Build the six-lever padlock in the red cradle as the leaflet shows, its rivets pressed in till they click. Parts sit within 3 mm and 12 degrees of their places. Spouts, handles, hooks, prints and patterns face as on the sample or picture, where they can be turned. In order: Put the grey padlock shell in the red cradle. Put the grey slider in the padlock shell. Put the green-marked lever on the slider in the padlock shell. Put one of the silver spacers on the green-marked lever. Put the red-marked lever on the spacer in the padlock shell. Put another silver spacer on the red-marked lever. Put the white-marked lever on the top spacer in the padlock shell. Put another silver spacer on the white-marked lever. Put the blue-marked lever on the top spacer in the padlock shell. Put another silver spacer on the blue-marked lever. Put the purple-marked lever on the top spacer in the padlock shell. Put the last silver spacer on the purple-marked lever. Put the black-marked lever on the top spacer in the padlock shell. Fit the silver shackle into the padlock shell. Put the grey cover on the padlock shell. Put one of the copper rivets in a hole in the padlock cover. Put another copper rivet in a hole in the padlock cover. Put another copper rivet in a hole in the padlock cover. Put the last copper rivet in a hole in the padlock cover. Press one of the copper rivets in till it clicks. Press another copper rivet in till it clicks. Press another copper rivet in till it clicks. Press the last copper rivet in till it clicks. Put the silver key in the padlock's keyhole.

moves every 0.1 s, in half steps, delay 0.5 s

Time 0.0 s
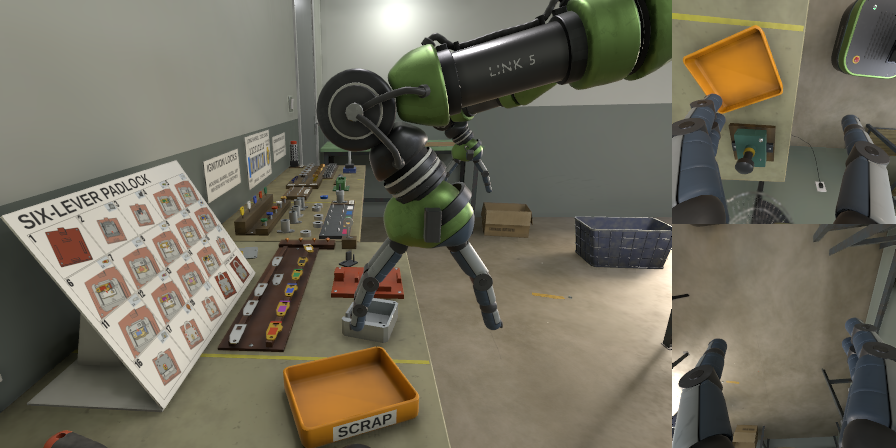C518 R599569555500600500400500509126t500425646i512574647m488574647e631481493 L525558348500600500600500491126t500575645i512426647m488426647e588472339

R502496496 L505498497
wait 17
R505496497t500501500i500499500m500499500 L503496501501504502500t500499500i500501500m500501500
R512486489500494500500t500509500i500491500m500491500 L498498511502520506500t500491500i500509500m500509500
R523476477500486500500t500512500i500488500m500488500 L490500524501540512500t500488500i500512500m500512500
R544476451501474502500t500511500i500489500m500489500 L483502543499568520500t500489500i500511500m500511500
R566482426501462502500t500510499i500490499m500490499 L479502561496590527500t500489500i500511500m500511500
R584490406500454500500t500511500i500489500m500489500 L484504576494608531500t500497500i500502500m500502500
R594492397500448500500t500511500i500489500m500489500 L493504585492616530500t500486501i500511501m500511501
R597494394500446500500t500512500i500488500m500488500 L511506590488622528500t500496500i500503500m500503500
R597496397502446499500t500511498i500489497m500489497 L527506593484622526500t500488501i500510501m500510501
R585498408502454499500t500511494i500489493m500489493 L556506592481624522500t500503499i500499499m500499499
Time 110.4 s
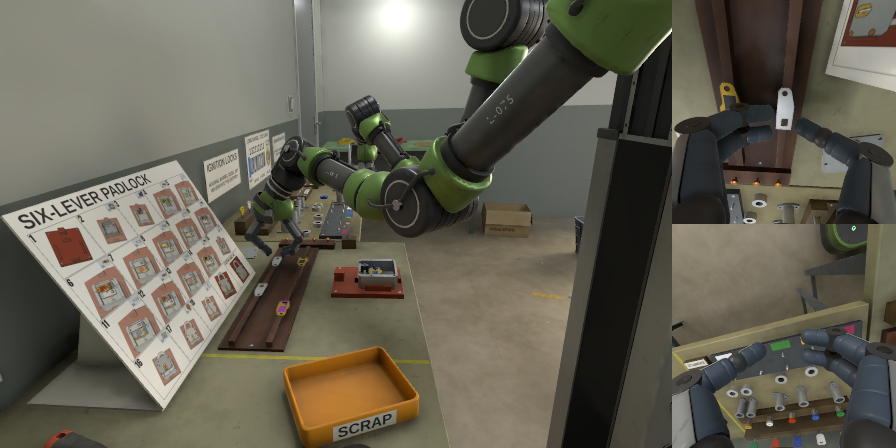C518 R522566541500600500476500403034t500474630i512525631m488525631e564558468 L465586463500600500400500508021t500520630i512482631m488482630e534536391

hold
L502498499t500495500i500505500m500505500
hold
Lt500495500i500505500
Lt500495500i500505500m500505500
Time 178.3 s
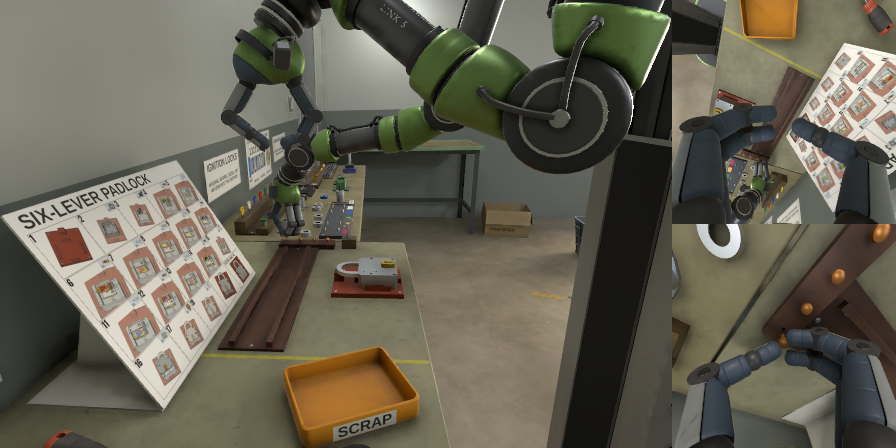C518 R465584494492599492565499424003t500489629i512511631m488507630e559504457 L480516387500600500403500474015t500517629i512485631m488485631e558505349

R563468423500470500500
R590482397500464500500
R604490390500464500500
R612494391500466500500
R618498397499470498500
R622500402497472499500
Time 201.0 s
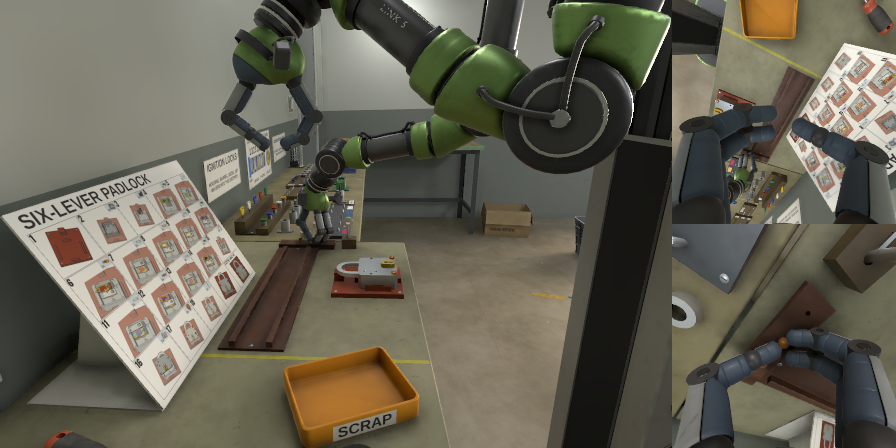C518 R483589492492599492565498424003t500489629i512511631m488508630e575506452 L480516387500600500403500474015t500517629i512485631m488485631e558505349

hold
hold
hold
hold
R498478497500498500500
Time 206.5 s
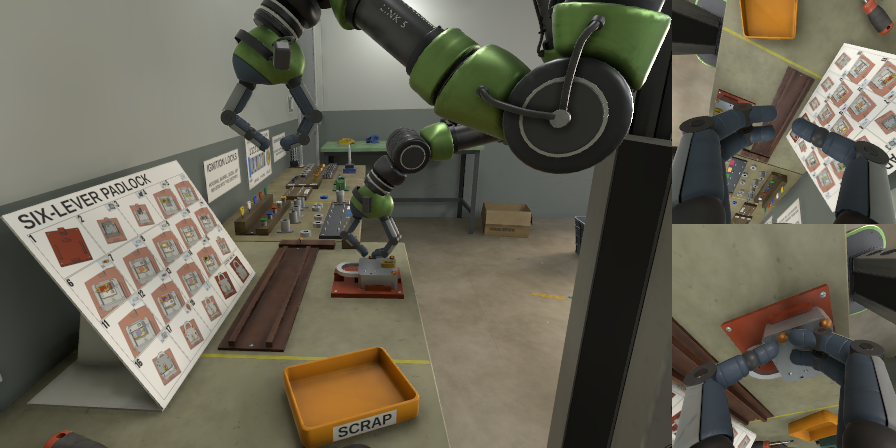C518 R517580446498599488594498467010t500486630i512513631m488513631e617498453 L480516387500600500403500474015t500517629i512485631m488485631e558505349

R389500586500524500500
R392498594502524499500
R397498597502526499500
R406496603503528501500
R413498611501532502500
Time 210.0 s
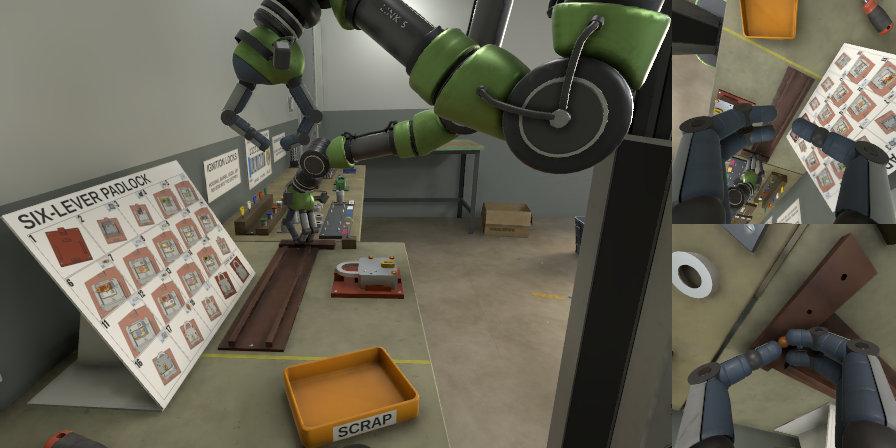C518 R474589493492599492564499423003t500489630i512511631m488508631e566505455 L480516387500600500403500474015t500517629i512485631m488485631e558505349

R502498499
R502494499
R502488499
R502478499
R502470499
R502470499
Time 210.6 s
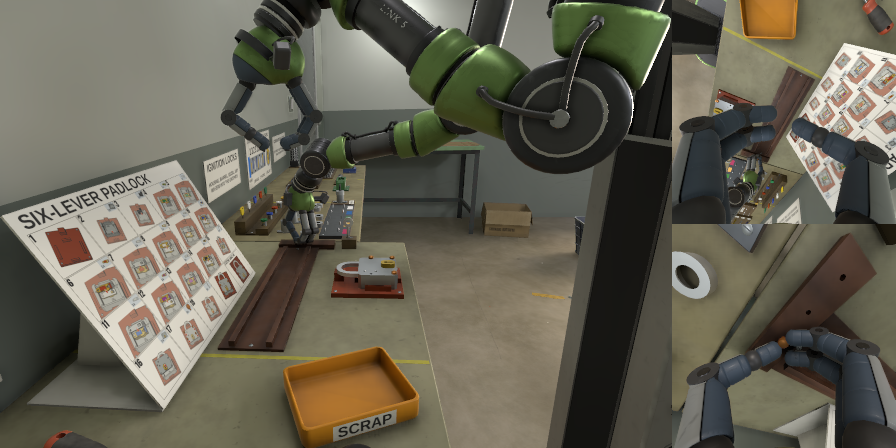C518 R474589493492599492564499424003t500489629i512510631m488507630e566506455 L480516387500600500403500474015t500517629i512485631m488485631e558505349

R502478499
hold
hold
hold
hold
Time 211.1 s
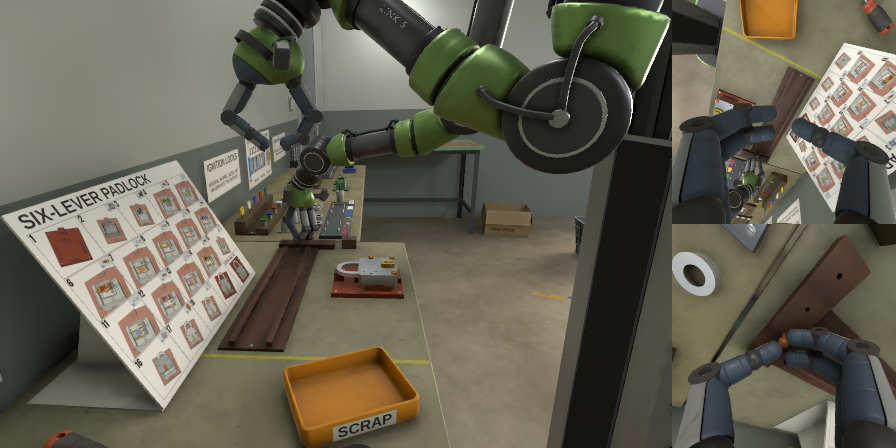C518 R474586493492599491564499424003t500489629i512511631m488507630e567506454 L480516387500600500403500474015t500517629i512485631m488485631e558505349

R507478493500496500500
R514462481500490500500
R534458447500480500500
R553466415500470500500
R571482388500462500500
R580490377500458500500
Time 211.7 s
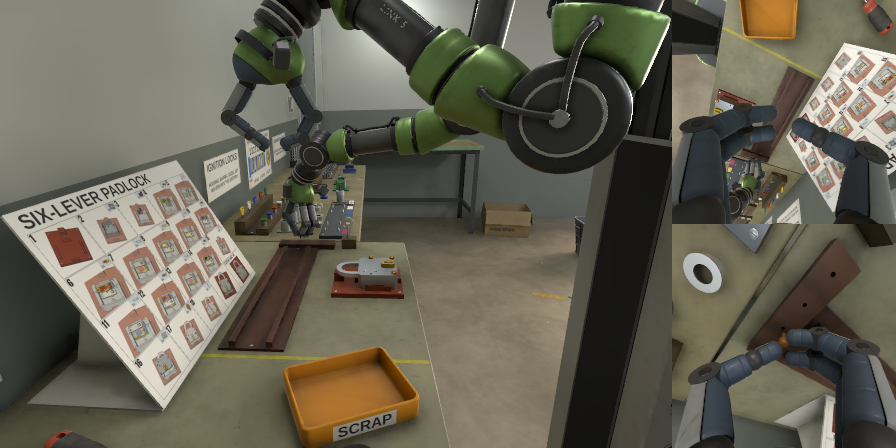C518 R474584493492599491564498424003t500489629i512511631m488507630e568506454 L480516387500600500403500474015t500517629i512485631m488485631e558505349

R583496373500456500500
R583498373500456500500
R583498373497458499500
R583498373497458499500
R583500373497458499500i500497498
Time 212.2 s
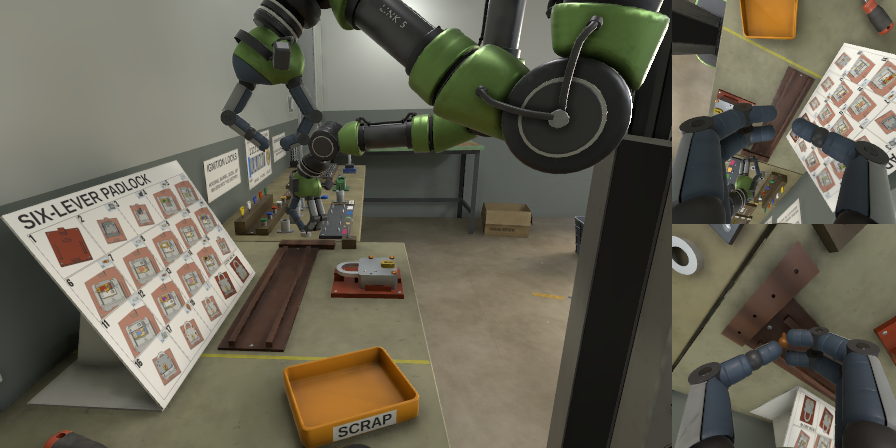C518 R480578483493599491574499433003t500489629i512511631m488507630e578506450 L480516387500600500403500474015t500517629i512485631m488485631e558505349

R583500373500456500500
R581500371500456500500
R579498375498458501500
R571500391497464499500
R556500413497472499500
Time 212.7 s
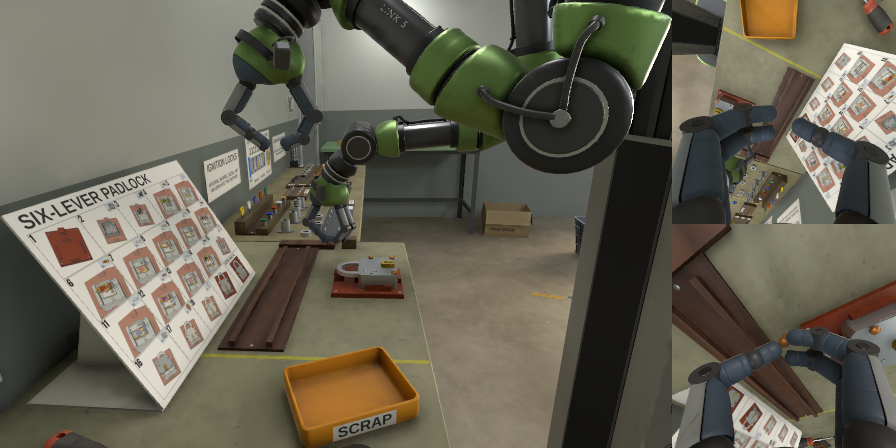C518 R496578458497599490590499457003t500489629i512511631m488507630e598504448 L480516387500600500403500474015t500517629i512485631m488485631e558505349

R536500443497482499500
R520500469
hold
hold
hold
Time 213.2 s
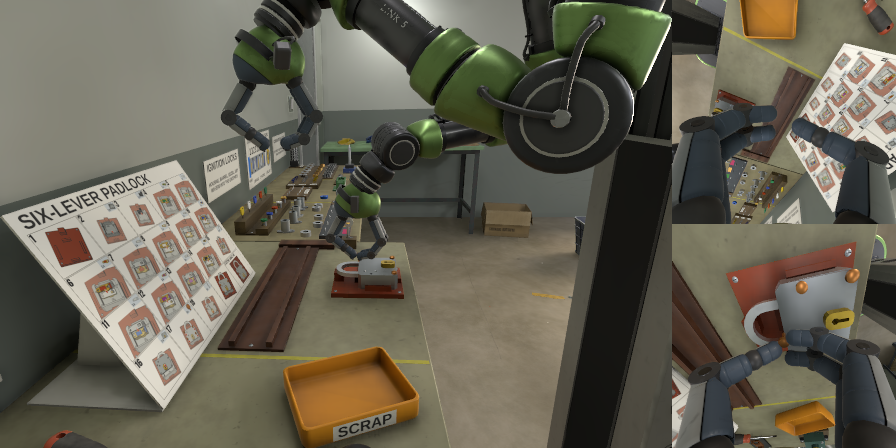C518 R512578434499599490599499484002t500489630i512511631m488507630e610501458 L480516387500600500403500474015t500517629i512485631m488485631e558505349

hold
R501504497
R499508498
R498508497
R499508498
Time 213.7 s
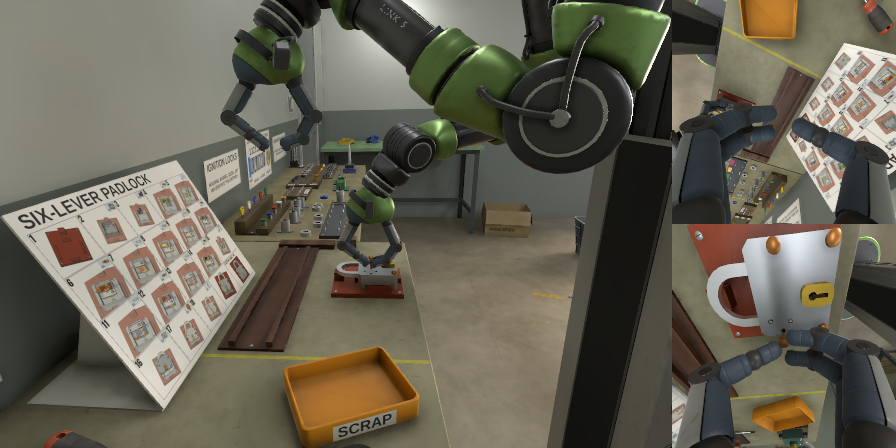C518 R516578427500599488600499492002t500489630i512511631m488507630e611500463 L480516387500600500403500474015t500517629i512485631m488485631e558505349

R502506499
R502508499
R502508499
R502508499
hold
hold
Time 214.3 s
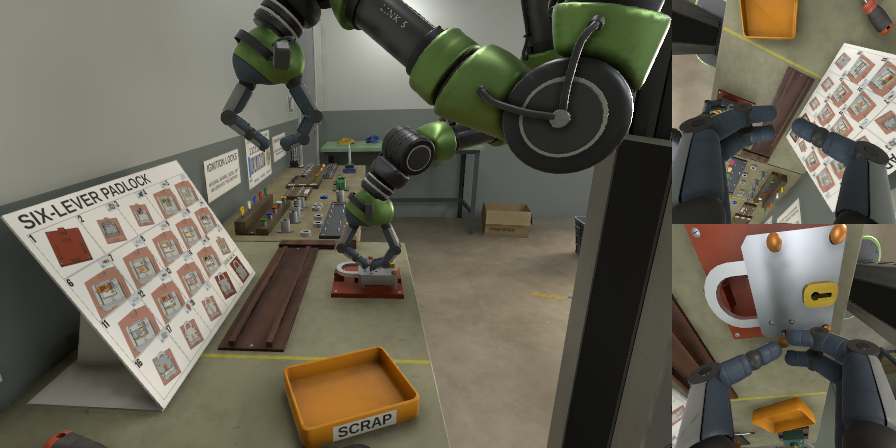C518 R516579427501599488600498492002t500489630i512511631m488507630e610500462 L480516387500600500403500474015t500517629i512485631m488485631e558505349

hold
hold
Rt500501499i500499499
Rt500499500i500499500
Rt500498500i500501500m500502500
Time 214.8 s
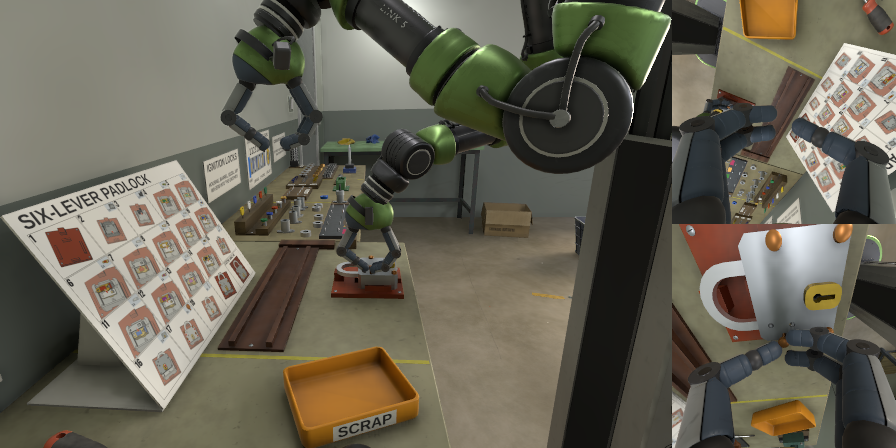C518 R516581427501599488600498492002t500489630i512511631m488507630e610500462 L480516387500600500403500474015t500517629i512485631m488485631e558505349

Rt500497500i500503500m500503500
Rm500503500
hold
Rm500503501
Ri500500499
hold
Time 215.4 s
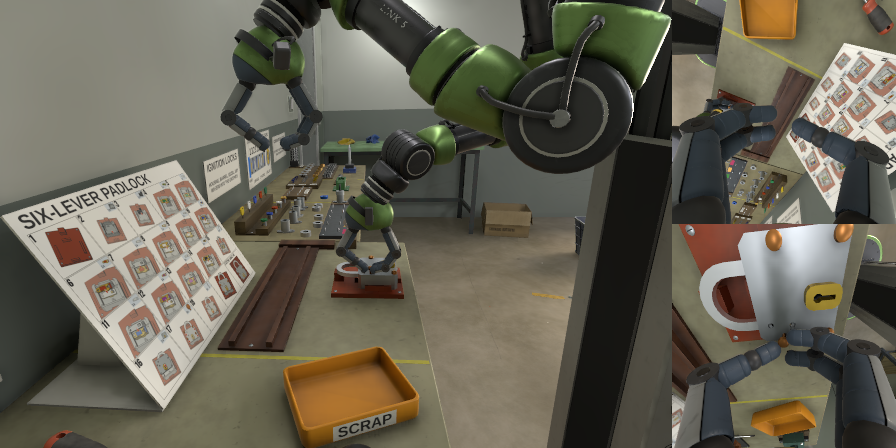C518 R516581427501599488600498492005t500488630i512511631m488508630e610500462 L480516387500600500403500474015t500517629i512485631m488485631e558505349

hold
Rm500501500
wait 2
R506490498504512499500t500491500i500508500m500509500
R509482496506526498500t500485500i500514500m500515500
R523480491512552496500
R533484487516572499500i500509500
R534490486518576498500
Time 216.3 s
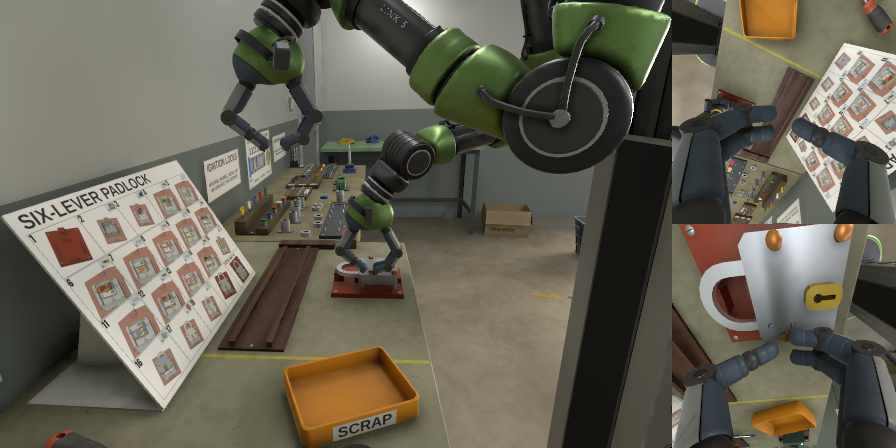C518 R516581427501599488600498492010t500486630i512514630m488513631e610500462 L480516387500600500403500474015t500517629i512485631m488485631e558505349

R527494486514566500500
R516496491510544500500
R511498495
hold
R504500499502504499500
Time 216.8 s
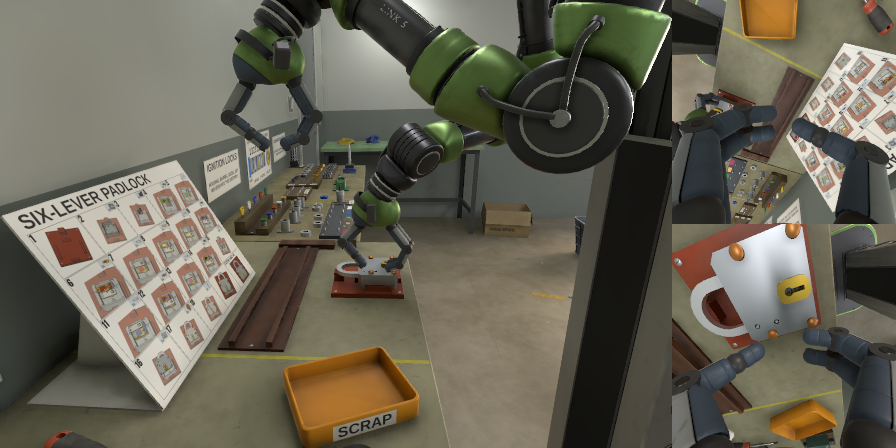C518 R519578426501600495594498466038t500472630i512527630m488527631e607501466 L480516387500600500403500474015t500517629i512485631m488485631e558505349

hold
hold
hold
R502506499
R502514499
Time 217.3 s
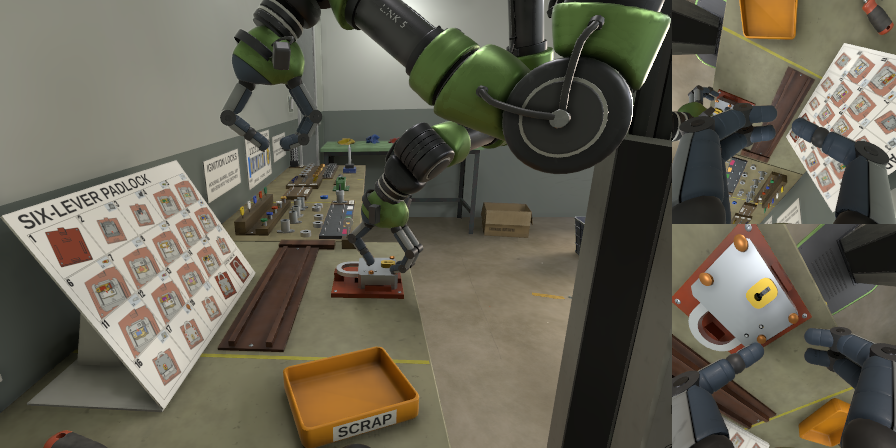C518 R522578425499600500583500444039t500471630i512528630m488528631e601502468 L480516387500600500403500474015t500517629i512485631m488485631e558505349

R503522498
R504526499
R502530499
R503534501
R504540499499500498500
R506544498t500497503
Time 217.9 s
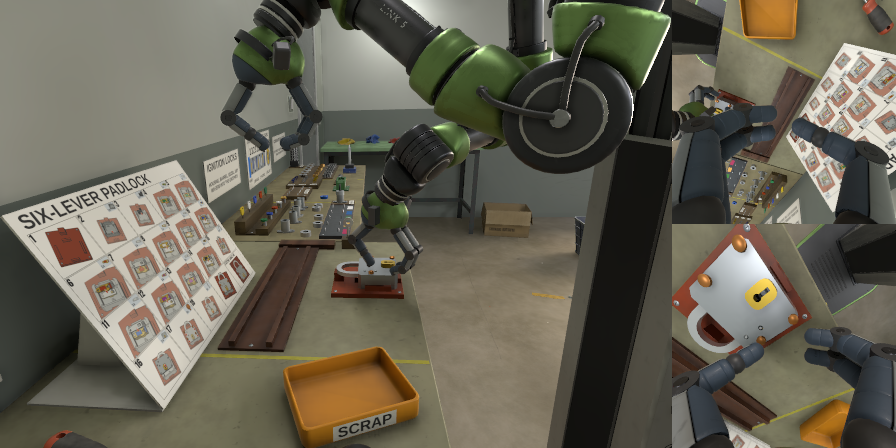C518 R522579425500600500582500443039t500471630i512528630m488528631e601502468 L480516387500600500403500474015t500517629i512485631m488485631e558505349

Rt500496505
Rt500495507
R509518496t500494509
R509500496t500493510
R508482497t500493511
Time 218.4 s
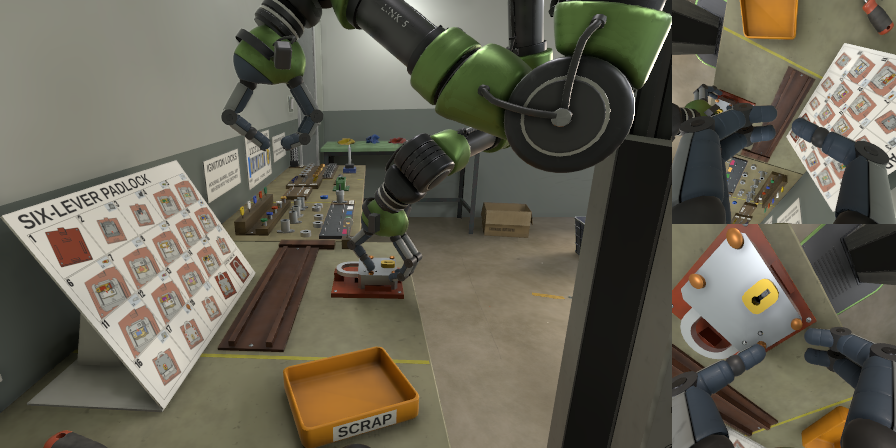C518 R521582425498600501582502443037t500474625i512528630m488528631e600502468 L481516387500600500403500474015t500517629i512485631m488485631e558505349

R511470498497496492500t500493510
R530472501497482495500
R556480503498466497500
R571488505499456498500t500502497
R571496505499458498500t500504495
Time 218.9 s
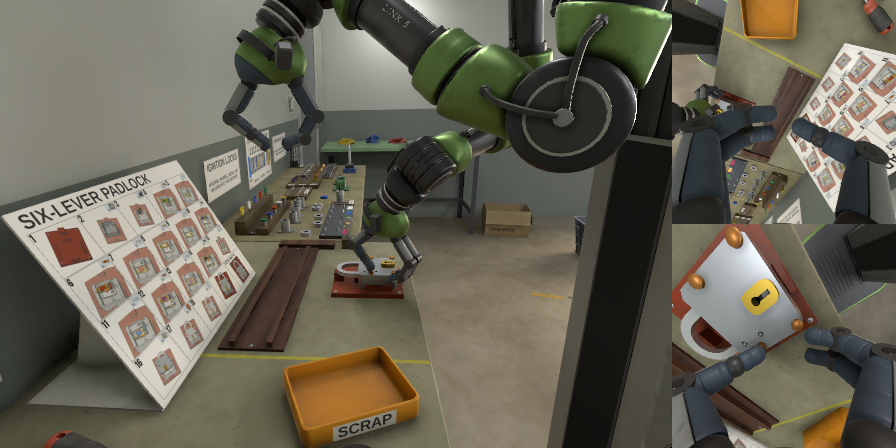C518 R521582425497600501582503443038t500473626i512528630m488528631e600502468 L481516387500600500403500474015t500517629i512485631m488485631e558505349

R550506502499470498500t500504495
R527516501t500502497
R511522498
R504526499500498500500
R502530499
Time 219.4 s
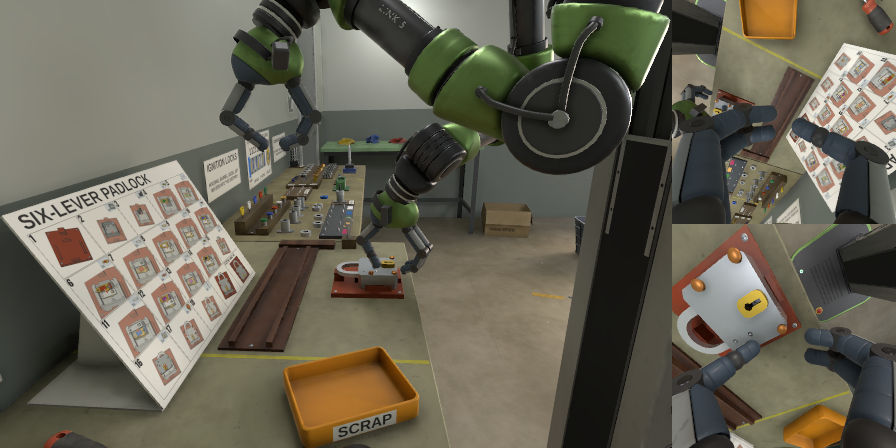C518 R528578425500600500589500454044t500467635i512528630m488528631e604500474 L480516387500600501403501474015t500517629i512485631m488485631e558505349

R503534501
R504540499
R507544500
R509542499t500497505
R509536499t500496507 L499500498
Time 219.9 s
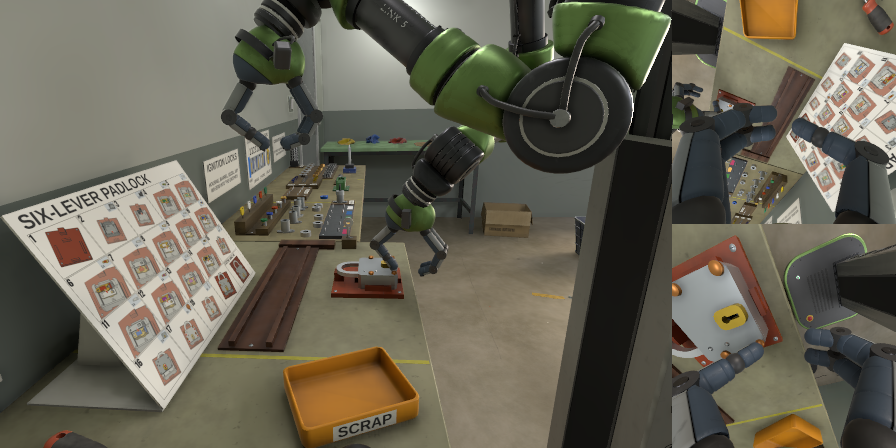C518 R534581425500600500594500466040t500471630i512528630m488528631e606498479 L480516387500600500403500474015t500517629i512485631m488485631e558505349

R511518498t500495509
R511500498t500494510
R511482498t500493510
R507470503t500493509
R507474524
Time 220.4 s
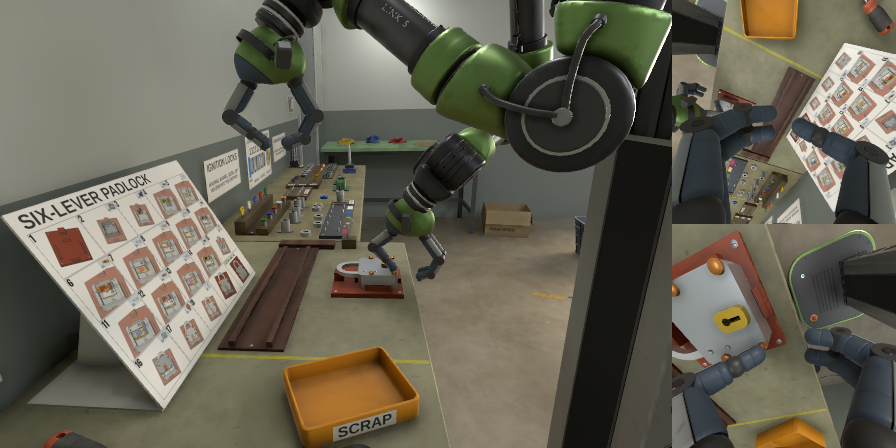C518 R533583426497600500594503466037t500474624i512528630m488528631e605498479 L481516387500600500403500474015t500517629i512485631m488485631e558505349

R505480550t500497502
R509490576t500502497
R510496593t500504495
R511498587
R508500572
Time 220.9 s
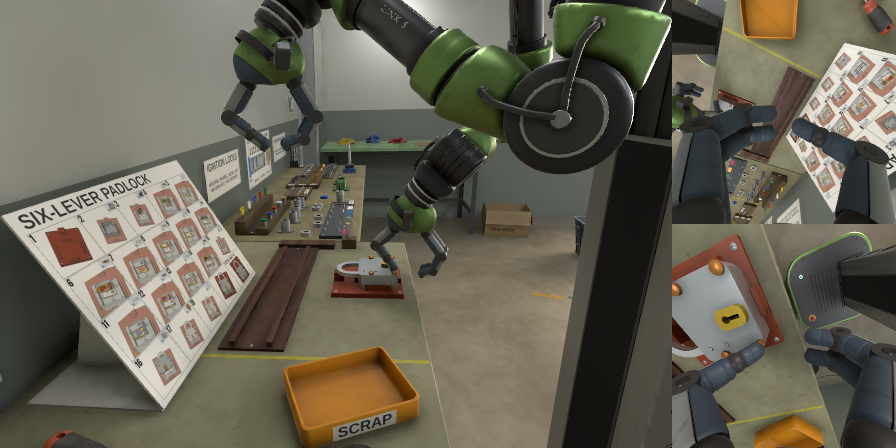C518 R534580425499600500594502467041t500470632i512528630m488528631e606497480 L481516387500600500403500474015t500517629i512485631m488485631e558505349

R506506544
R503514522
R500522507
R499526503
R500530500
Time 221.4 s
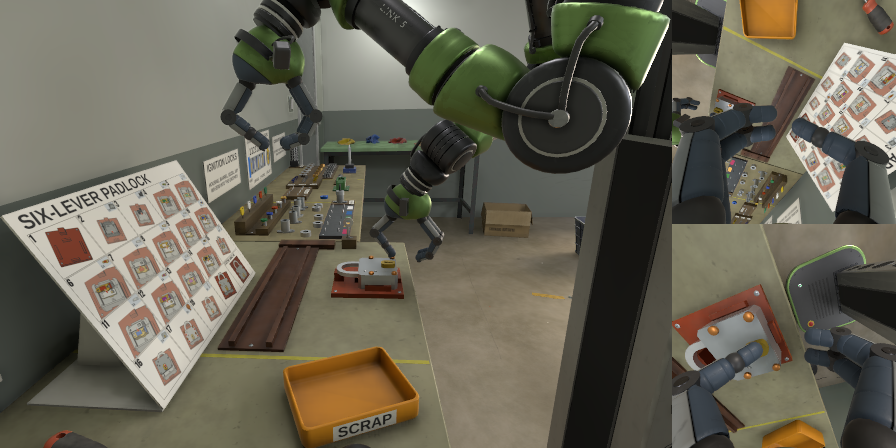C518 R535578439501600500594499467040t500470631i512528630m488528631e621493475 L480516387500600500403500474015t500517629i512485631m488485631e558505349

R503534501
R506540498
R508544497
R509542499t500496505
R511536498t500495507
